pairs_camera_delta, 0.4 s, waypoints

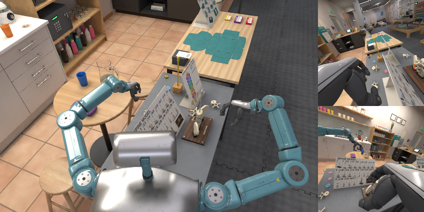R 325 61 1149, -42 73 53, -46 -68 57, 58, tips 15 10 124, 24 83 125, 6 84 125. L -112 -56 1392, 44 67 60, -14 71 -69, 23, tips 16 -20 106, 17 -73 107, 6 -44 74. Base. Camera 1988, -4 -70 -71

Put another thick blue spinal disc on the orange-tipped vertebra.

R: position x=-1 y=+0 z=+0 rotation rx=+0.1 ry=+0.1 rz=+0.0 grip=+1 thumb thumb_x=-1 thumb_y=+0 thumb_z=+0 index index_x=+0 index_y=+0 index_z=+0 middle middle_x=+0 middle_y=-1 middle_z=+0 | L: position x=-1 y=+1 z=+0 rotation rx=-0.1 ry=+0.0 rz=+0.1 grip=-1 thumb thumb_x=+0 thumb_y=+0 thumb_z=+0 index index_x=+0 index_y=+0 index_z=+0 middle middle_x=-1 middle_y=+0 middle_z=+0 | base forward=-2 left=-5 turn_left=+1.2
